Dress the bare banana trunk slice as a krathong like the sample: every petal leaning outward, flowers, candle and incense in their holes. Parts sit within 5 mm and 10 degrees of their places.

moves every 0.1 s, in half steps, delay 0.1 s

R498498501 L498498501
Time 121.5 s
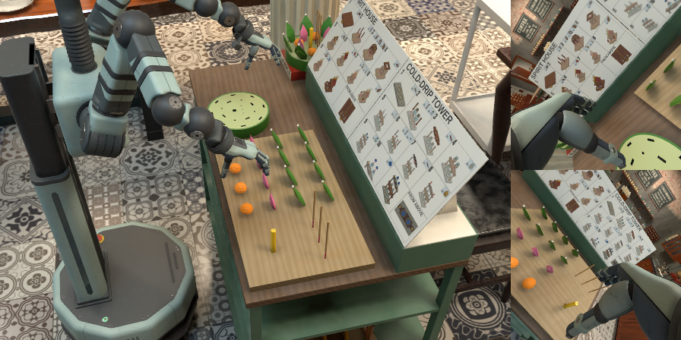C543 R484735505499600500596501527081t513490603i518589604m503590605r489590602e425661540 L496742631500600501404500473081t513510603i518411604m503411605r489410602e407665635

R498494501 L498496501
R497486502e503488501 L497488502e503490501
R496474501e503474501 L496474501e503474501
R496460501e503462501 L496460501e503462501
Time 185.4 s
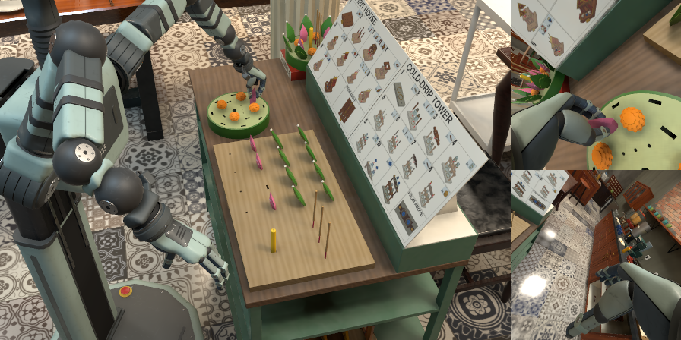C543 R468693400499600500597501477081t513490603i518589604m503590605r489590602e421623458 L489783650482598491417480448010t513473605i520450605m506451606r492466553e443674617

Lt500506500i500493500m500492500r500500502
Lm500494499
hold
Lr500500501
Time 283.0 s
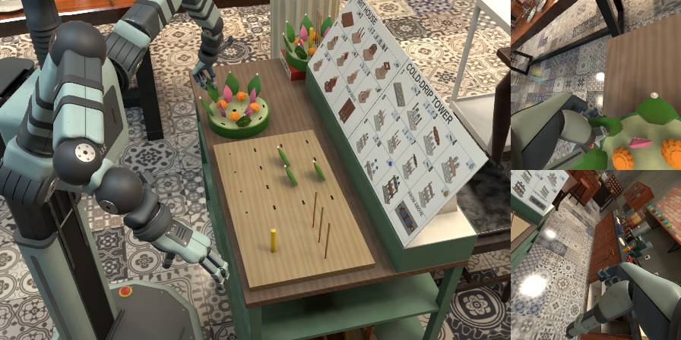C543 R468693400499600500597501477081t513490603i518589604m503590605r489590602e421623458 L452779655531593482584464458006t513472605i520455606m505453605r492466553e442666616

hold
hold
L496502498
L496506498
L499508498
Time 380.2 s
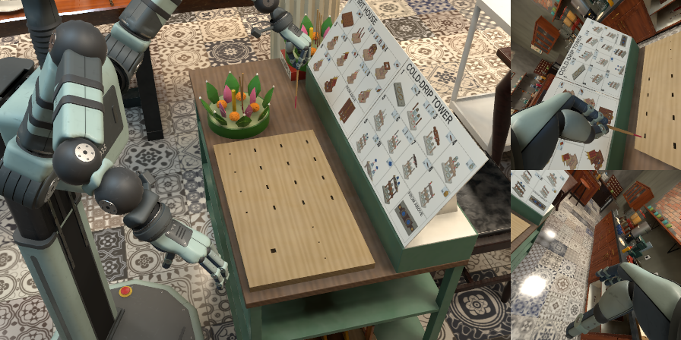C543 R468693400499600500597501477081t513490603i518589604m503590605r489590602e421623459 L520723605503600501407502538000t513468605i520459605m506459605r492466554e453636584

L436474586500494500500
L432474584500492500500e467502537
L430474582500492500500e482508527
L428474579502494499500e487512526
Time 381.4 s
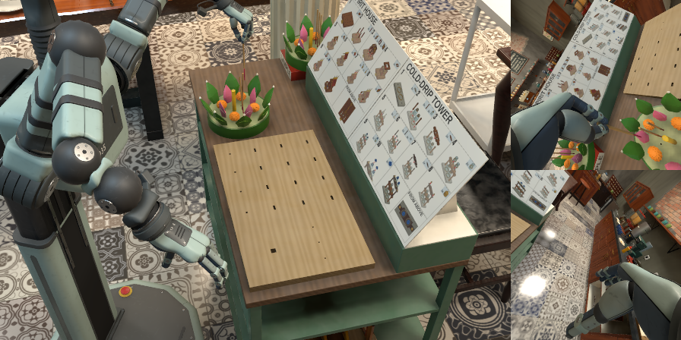C543 R468693400499600500597501477081t513490603i518589604m503590605r489590602e421623458 L479734647504600503403503524000t513468605i520459605m506460605r492466554e442650607

L487584499
L493564500
L496542501
L499518498
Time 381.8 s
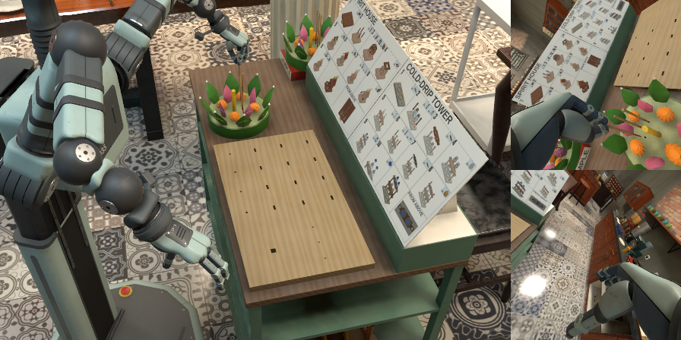C543 R468693400499600500597501477081t513490603i518589604m503590605r489590602e421623458 L477750647504600502403503523000t513468605i520459605m506460605r492466554e443658612

hold
hold
hold
hold
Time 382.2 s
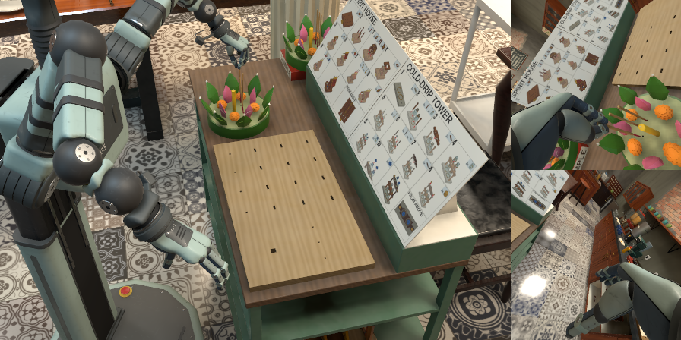C543 R468694400499600500597501477081t513490603i518589604m503590605r489590602e421623458 L477752647504600503403503523000t513468605i520459605m506460605r492466554e443658612

hold
L498498497
hold
L498498497
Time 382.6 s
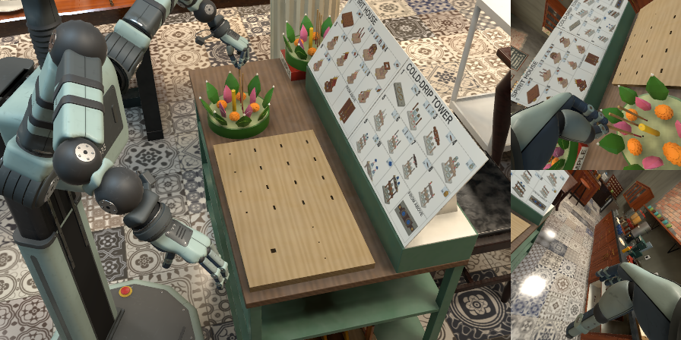C543 R468693400499600500597501477081t513490603i518589604m503590605r489590602e421623458 L477752647504600503403503523000t513468605i520459605m506460605r492466554e443658612

hold
hold
L498502497
L497506495
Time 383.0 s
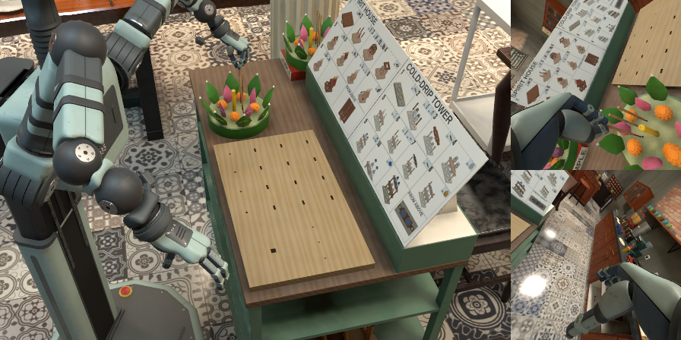C543 R468693400499600500597501477081t513490603i518589604m503590605r489590602e421623458 L477752646504600503403503523000t513468605i520459605m506460605r492466554e443658612

L497508495
L498506497
L499504498
L497504499
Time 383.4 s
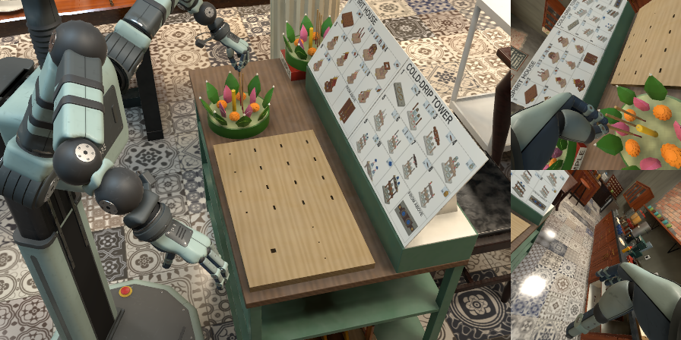C543 R468693400499600500597501477081t513490603i518589604m503590605r489590602e421623458 L478754646504600503403503523000t513468605i520459605m506460605r492466554e443659613

hold
L497502499
hold
hold
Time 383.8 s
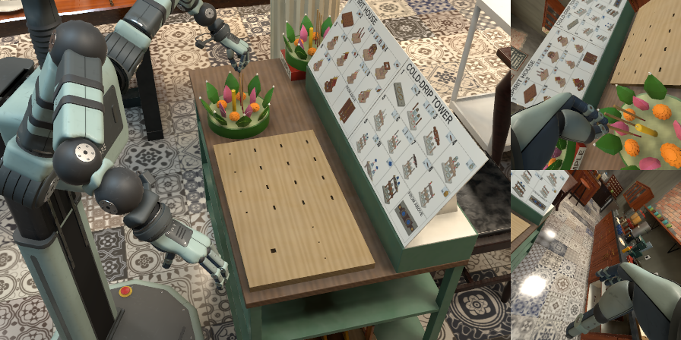C543 R468693400499600500597501477081t513490603i518589604m503590605r489590602e421623458 L477755646504600503403503523000t513468605i520459605m506460605r492466554e443660613

hold
L498502497
L496506498
L497510499
L497510499
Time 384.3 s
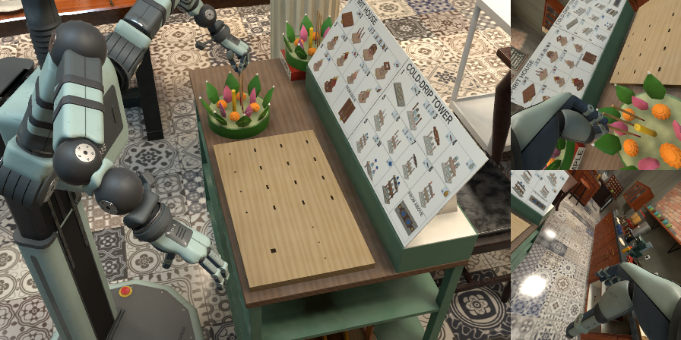C543 R468694400499600500597501477081t513490603i518589604m503590605r489590602e421623458 L477756646504600503403503523000t513468605i520459605m506460605r492466554e443661613

L497510499
L499508498
L499504498
L498502497
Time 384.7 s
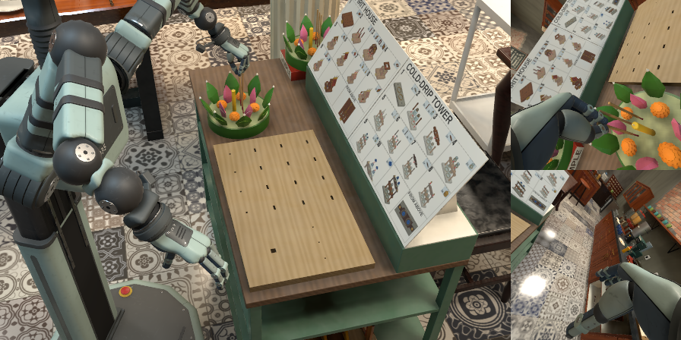C543 R468693400499600500597501477081t513490603i518589604m503590605r489590602e421623458 L477758646504600503403503523000t513468605i520459605m506460605r492466554e443662614

Lt500501500i501497501m500496500
Lt500507500i502490501m500489501r500500501
L497498499t500510500i501486501m500486501
Li500486499m500486500
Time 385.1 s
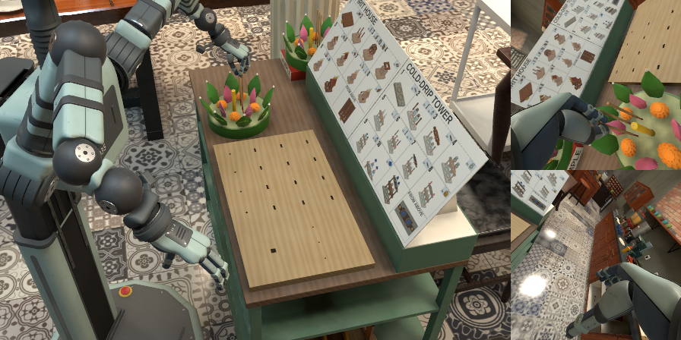C543 R468694400499600500597501477081t513490603i518589604m503590605r489590602e421623458 L477759646504600503403503523009t513473605i521452607m506451606r492466555e443663614

Lt500506500i499494498
Li499494499
hold
hold
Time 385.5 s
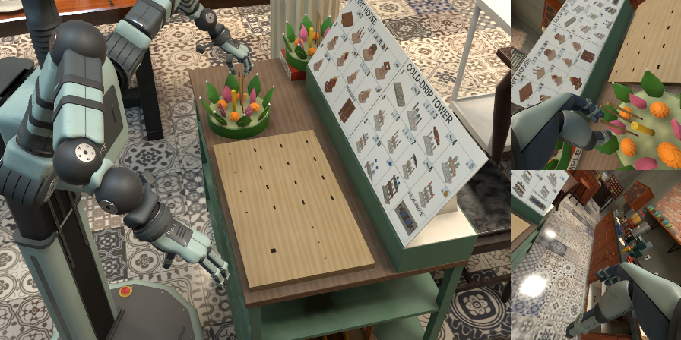C543 R468693400499600500597501477081t513490603i518589604m503590605r489590602e421623458 L477759646504600503403503523023t513479605i520443606m506442605r492466555e443663614

Li500499500
L499498498
L505498497
L509494496
L505478497
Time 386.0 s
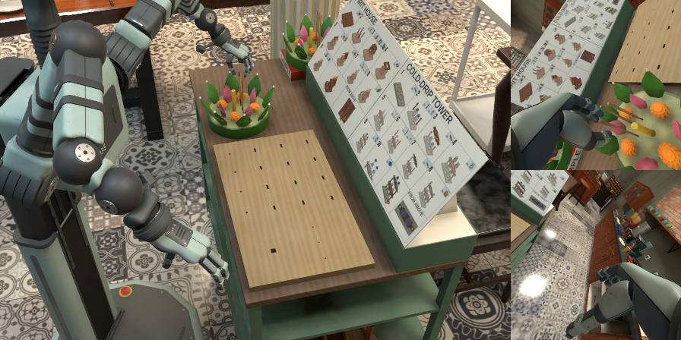C543 R468693400499600500597501477081t513490603i518589604m503590605r489590602e421623458 L478759646504600503403503523024t513479605i520442606m506442605r492466555e443662614

L501456497
L498434497
L495416496
L495406496
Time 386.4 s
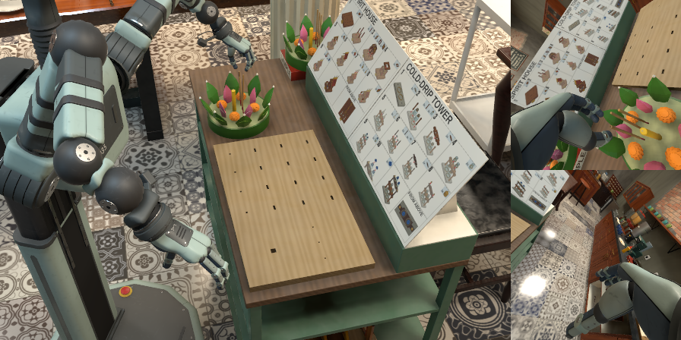C543 R468693400499600500597501477081t513490603i518589604m503590605r489590602e421623458 L479751646504600503403503523024t513479605i520442606m506442605r492466555e444657611

L496406498
L497420499
L497438499
L497464499
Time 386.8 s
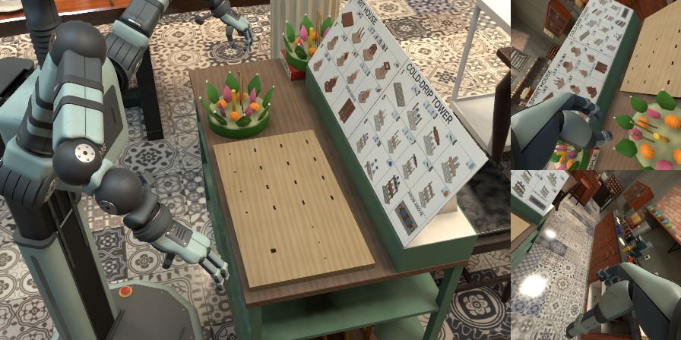C543 R468694400499600500597501477081t513490603i518589604m503590605r489590602e421623458 L479732645504600503403503523024t513479605i520442606m506442605r492466555e443647605

hold
hold
hold
hold
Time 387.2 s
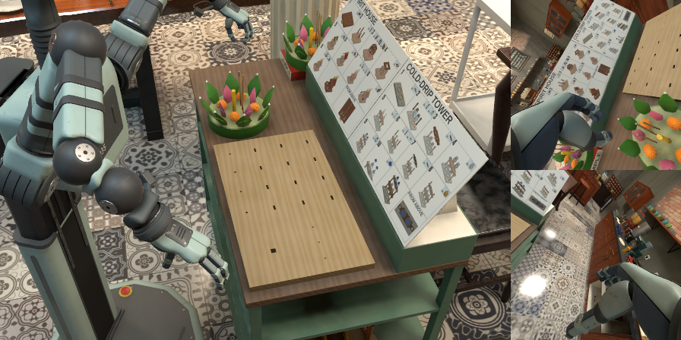C543 R468693400499600500597501477081t513490603i518589604m503590605r489590602e421623458 L479728646504600503403503523024t513479605i520442606m506442605r492466555e442645604

hold
L498498497
hold
L498498497
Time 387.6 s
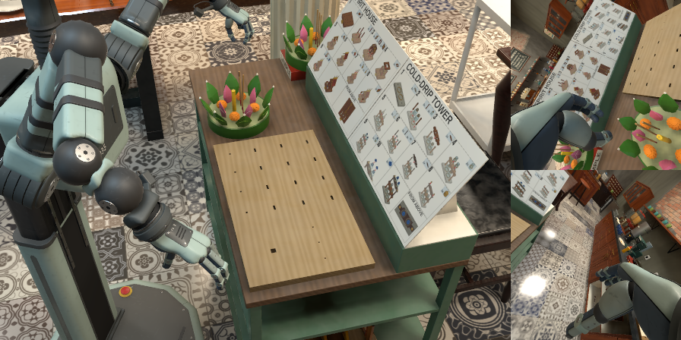C543 R468693400499600500597501477081t513490603i518589604m503590605r489590602e421623458 L479728645504600503403503523024t513479605i520442606m506442605r492466555e442645604

hold
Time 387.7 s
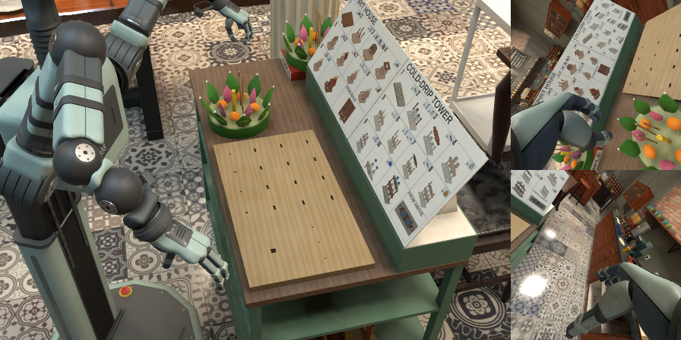C543 R468693400499600500597501477081t513490603i518589604m503590605r489590602e421623458 L479728645504600503403503523024t513479605i520442606m506442605r492466555e442645604

hold
hold
hold
hold
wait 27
done
